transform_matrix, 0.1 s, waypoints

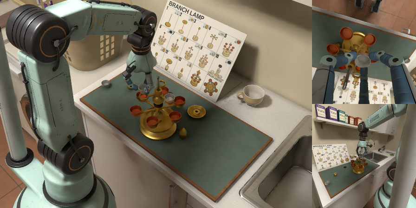R 312 22 234, 0 0 -100, 26 97 0, 31, tips 0 -25 146, 18 10 145, -21 12 146. Base. Camera -315 -627 1014, 53 49 -69, 68 -73 0
matrix: -0.965 0.261 -0.004 0.312 0.261 0.965 0.000 0.022 0.004 -0.001 -1.000 0.234; gripper: 0.031; thumb: 0.000 -0.025 0.146; index: 0.018 0.010 0.145; middle: -0.021 0.012 0.146
base: 0.000 0.000 0.000

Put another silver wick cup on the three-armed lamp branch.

matrix: -0.964 0.266 0.000 0.315 0.266 0.964 0.007 0.022 0.002 0.007 -1.000 0.211; gripper: 0.017; thumb: 0.000 -0.017 0.144; index: 0.012 0.005 0.142; middle: -0.013 0.005 0.142
base: 0.000 0.001 0.001
